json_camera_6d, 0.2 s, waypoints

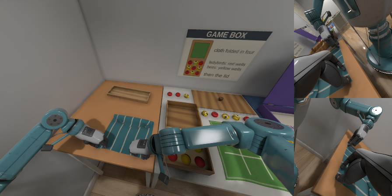R -32 257 436, 0 74 68, -95 -22 23, 11, tips 15 29 124, 15 66 125, 6 43 74. L -220 229 466, 1 74 68, -100 -4 5, 11, tips 15 -28 124, 15 -65 126, 6 -43 74. Base. Head 5 43. Camera 499, 0 -74 -68
{"right": {"position": [-0.032, 0.257, 0.436], "rotation": [-0.320, 0.641, -0.697, -0.947, -0.220, 0.232], "gripper": 0.011, "thumb": [0.015, 0.029, 0.124], "index": [0.015, 0.066, 0.125], "middle": [0.006, 0.043, 0.074]}, "left": {"position": [-0.220, 0.229, 0.466], "rotation": [-0.064, 0.676, -0.734, -0.998, -0.037, 0.052], "gripper": 0.011, "thumb": [0.015, -0.028, 0.124], "index": [0.015, -0.065, 0.126], "middle": [0.006, -0.043, 0.074]}, "base": [0.000, 0.000, 0.000], "head": [0.083, 0.742]}

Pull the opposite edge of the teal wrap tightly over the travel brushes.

{"right": {"position": [-0.034, 0.258, 0.439], "rotation": [-0.320, 0.640, -0.698, -0.947, -0.216, 0.236], "gripper": 0.005, "thumb": [0.015, 0.033, 0.124], "index": [0.015, 0.061, 0.126], "middle": [0.006, 0.043, 0.074]}, "left": {"position": [-0.218, 0.231, 0.468], "rotation": [-0.063, 0.675, -0.736, -0.998, -0.041, 0.048], "gripper": 0.005, "thumb": [0.015, -0.032, 0.124], "index": [0.016, -0.059, 0.125], "middle": [0.006, -0.043, 0.074]}, "base": [0.000, 0.000, 0.000], "head": [0.084, 0.742]}
